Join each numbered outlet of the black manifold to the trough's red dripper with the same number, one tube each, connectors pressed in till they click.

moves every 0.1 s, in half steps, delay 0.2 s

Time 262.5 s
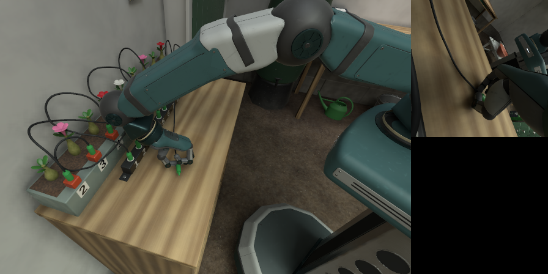C546 R484622339505598480597500525000t518538605i519552607m506544571e533528338

Rm500500497
R500496502
R500474502i501494497m500500497
R501450504499500504500
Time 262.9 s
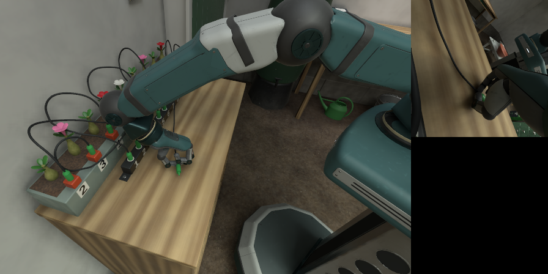C546 R484622339505598480597500525000t518538606i519552607m506544567e533528338

R510434522495498520500m500500497
R518430549493496537500
R527434570492494553500t501507497i502493496m500501498
R531442577494492561500t501508496i502492495
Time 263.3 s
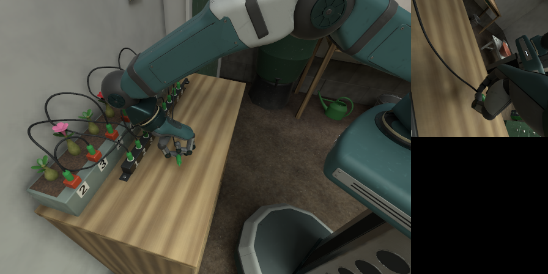C546 R485610344492597477596514526000t518537606i519552608m506544564e540510341

R533446576501490564500t501510495i502490494m500501499
R531450575507490564500t500511494i499490493
R529454575511490563500t501513493i501488492
R529460577517490562500t502514492i503487491
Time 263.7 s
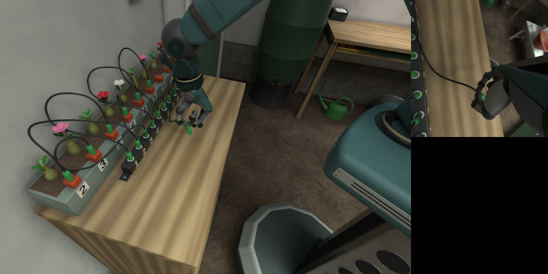C546 R489598361452584474577555532000t518538606i519551608m506545563e562483348

R527466578523490560500
R528470580529490559500
R528474582534492555500
R526478582539494552500
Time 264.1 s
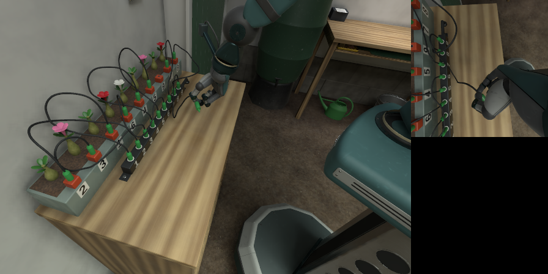C546 R494589377422559480545575548000t518538606i519551607m506545563e580473349

R524484583543496549500
R524488581548498546500
R524490581552500543500
R519490578553502541500
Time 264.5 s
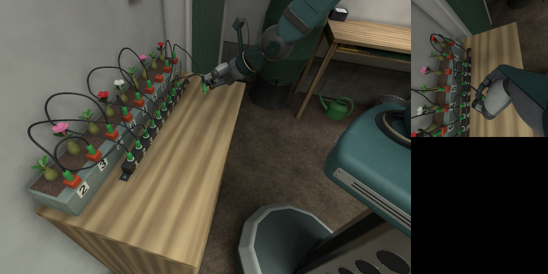C546 R498584393406532490516568571000t518538606i519551607m506545563e582473354

R498492575555502538500
R470496569554500536500
R432502558553496532500
R402508547548494529500
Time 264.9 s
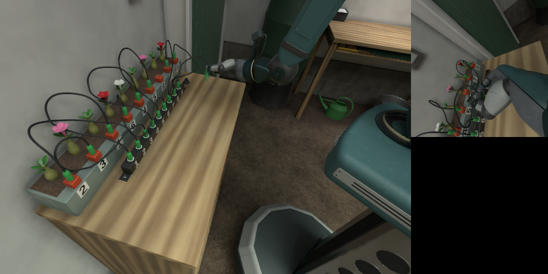C546 R497581408400508498501538592000t518538606i519551607m506545563e570484367

R388510540546492528500
R387510536542494527500
R398516531534496522500
R414522527523498517500
